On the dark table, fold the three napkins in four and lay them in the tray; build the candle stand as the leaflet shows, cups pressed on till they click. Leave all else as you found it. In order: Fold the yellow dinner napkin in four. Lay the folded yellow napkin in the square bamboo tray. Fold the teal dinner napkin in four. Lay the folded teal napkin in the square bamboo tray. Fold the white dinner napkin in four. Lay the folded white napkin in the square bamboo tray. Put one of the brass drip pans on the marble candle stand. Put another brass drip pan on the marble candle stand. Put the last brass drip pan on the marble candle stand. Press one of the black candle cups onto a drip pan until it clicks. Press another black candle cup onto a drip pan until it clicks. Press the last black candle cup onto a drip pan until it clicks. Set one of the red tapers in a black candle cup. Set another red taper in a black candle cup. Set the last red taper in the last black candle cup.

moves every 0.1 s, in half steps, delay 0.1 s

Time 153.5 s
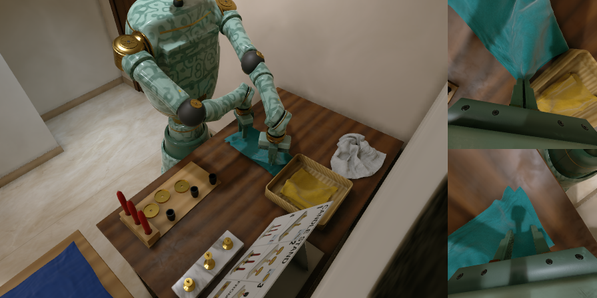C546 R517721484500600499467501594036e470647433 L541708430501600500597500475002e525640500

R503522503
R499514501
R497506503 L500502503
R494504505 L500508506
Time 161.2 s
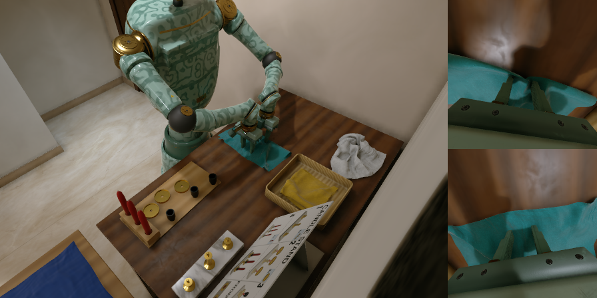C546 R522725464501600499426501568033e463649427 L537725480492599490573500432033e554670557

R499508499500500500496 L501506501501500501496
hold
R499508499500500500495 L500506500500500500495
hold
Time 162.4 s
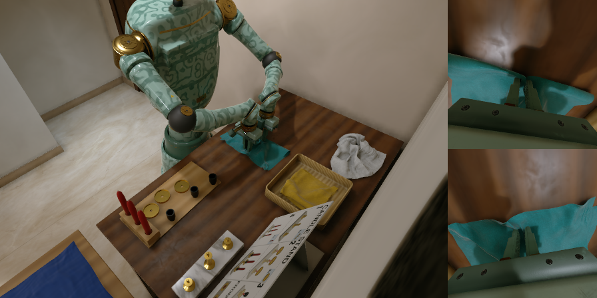C546 R522725464501600499426501568009e463649427 L537725480491599490573499432010e554670557

R500508497500500500497
hold
R499508499500500500505
hold
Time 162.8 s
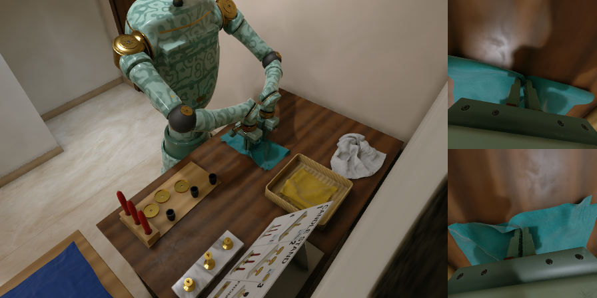C546 R522725464501600499426501568004e463649427 L537725480491599490573499432010e554670557

hold
R500500500 L500500500
hold
hold
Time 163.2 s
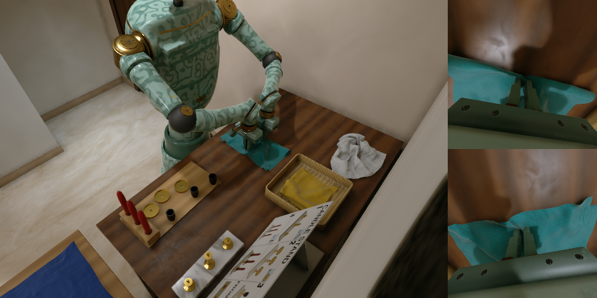C546 R522725464500600499426501568007e464649427 L537724480491599490573500432009e554670557

hold
hold
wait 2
R500500500500500500492 L500502500500500500492
R500502500
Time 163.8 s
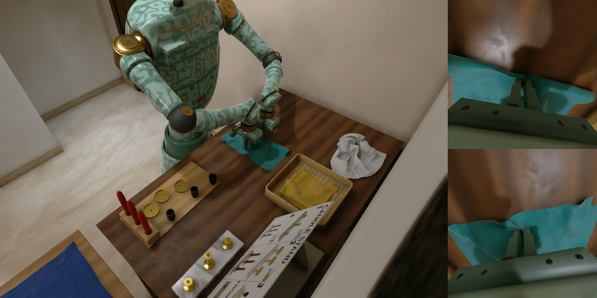C546 R522725464501600499427501568007e463649427 L537724480491599490573500432008e554670557

R499504499 L501504501
R499504499
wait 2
R499498499 L500500503
R499492499 L500492503
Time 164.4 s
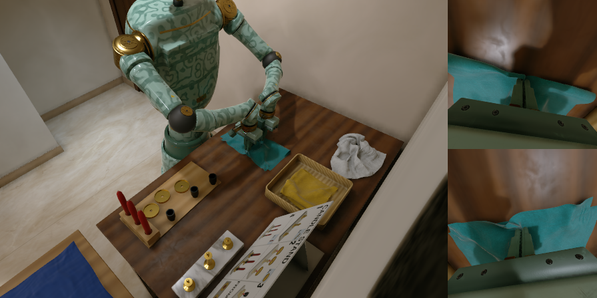C546 R522725464501600499426501568002e463649427 L537725480491599490573500432002e554670557

R499480499 L501480501
R500470500 L501470501
R500466500 L500466500
R499468499 L500468500
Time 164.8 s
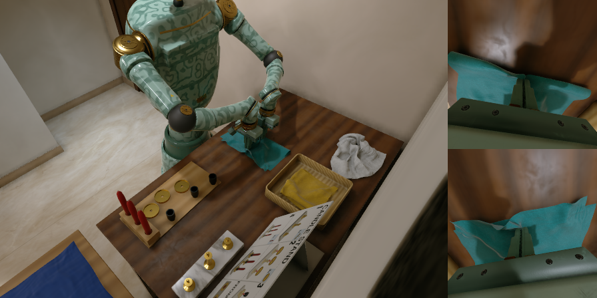C546 R522721464501600499427501568002e463646426 L537721480491599490573500432002e555668557

R497476500500500500500 L500474500
R499484499 L501484501
L501492501
R499498501
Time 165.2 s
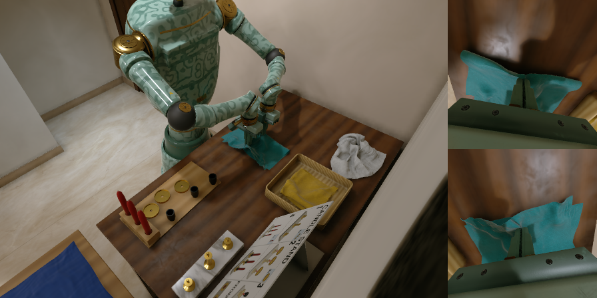C546 R522716464501600499427501568002e464643424 L537716480491599490573500432002e557665556

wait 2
R499500499
hold
R499496499 L499494501
R499488499 L499488501
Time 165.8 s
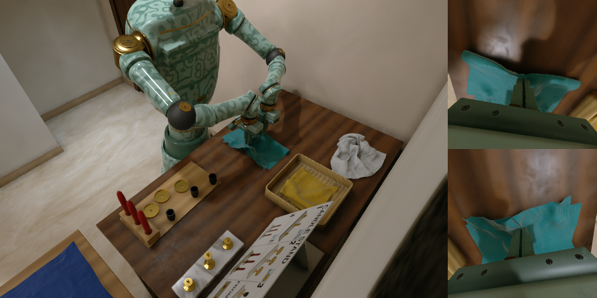C546 R522716464501600500427501568002e464643424 L537715480491599490573500432002e557665556

R499478501 L500478500
R499472501 L500470500
R499468499 L500468500
R499470499 L500470500
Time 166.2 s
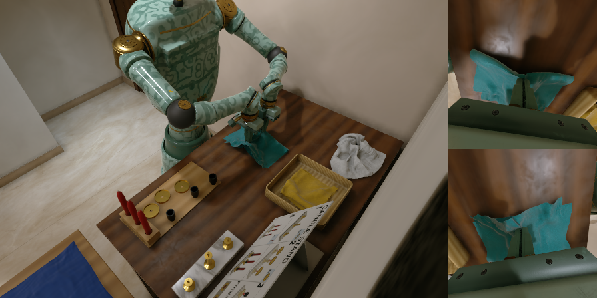C546 R522711464501600499427501568002e464640423 L537710480491599490573500432002e559663556

R500476500 L499476501
R499484501 L500484503
L501492501
hold
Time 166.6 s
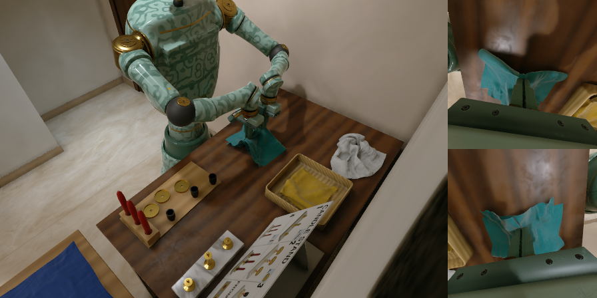C546 R522706464501600499427501568002e464637422 L537706480491599490573500432002e561660555

hold
hold
hold
R500490500 L499490501
R500478500 L500478500
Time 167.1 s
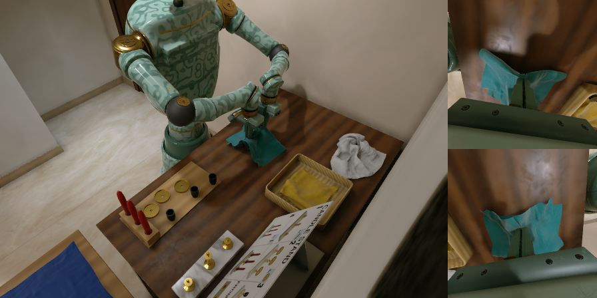C546 R522706464501600500427501568002e464637422 L537706480491599490573500432002e561660555

R499462499 L500460500
R499448499 L500448500
R501438499 L501438499
R504438496 L503436497e516464488
